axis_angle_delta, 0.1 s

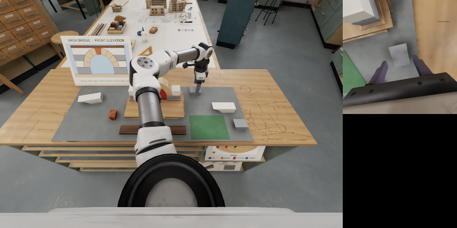R 848 -158 73, 0 0 -100, 100 0 0, 68. Base. Head 0 55. Camera 242 0 633, 57 0 -82, 0 -100 0

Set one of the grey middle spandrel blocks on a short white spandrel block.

position: 0.1 0.0 -0.3; rotation: -0.40 -0.85 -0.35 0.1
